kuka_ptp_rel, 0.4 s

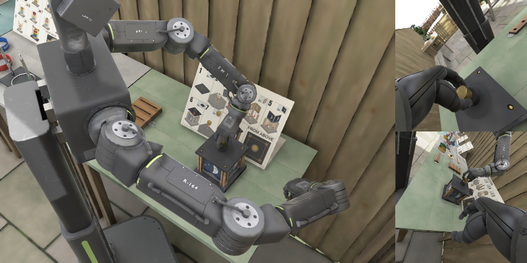R joints 69 61 -85 68 124 -74 -96, 504 -363 1054, 0 1 -100, -3 100 1, 18, tips 12 17 105, 13 61 105, 5 36 62, -8 33 55, -18 33 50. L joints 82 2 -121 58 -41 71 64, 450 -28 992, 0 1 -100, 90 44 1, 27, tips 14 -18 105, 20 -58 106, 5 -59 105, -8 -36 47, -18 -35 43. Torso joints 916. Base. Camera 18 -743 2020, 27 59 -76, 91 -41 1

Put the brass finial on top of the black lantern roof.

R: PTP_REL {A1 -0.17, A2 0.06, A3 0.08, A4 -0.47, A5 0.25, A6 -0.22, A7 -0.57}
R: GRIP(18.3)
L: PTP_REL {A1 8.67, A2 8.54, A3 -10.77, A4 24.26, A5 0.17, A6 -42.39, A7 42.60}
L: GRIP(35.8)
L: SET_thumb({thumb_x -0.1, thumb_y 3.9, thumb_z 0.1})
L: SET_index({index_x 0.1, index_y -5.9, index_z 0.1})
L: SET_middle({middle_x 0.0, middle_y -5.4, middle_z 0.3})
L: SET_ring({ring_x 0.1, ring_y 1.2, ring_z 3.0})
L: SET_little({little_x -0.2, little_y 1.0, little_z 3.1})
